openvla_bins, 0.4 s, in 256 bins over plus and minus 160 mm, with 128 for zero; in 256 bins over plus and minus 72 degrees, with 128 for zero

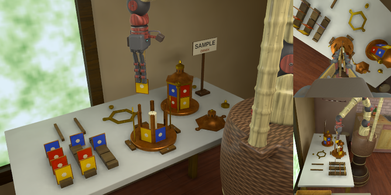R -18 -76 1062, 4 90 43, 36 -42 83, 3. Base. Camera 1444, -5 -90 -43

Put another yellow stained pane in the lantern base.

172 141 157 128 140 134 0 128 128 128
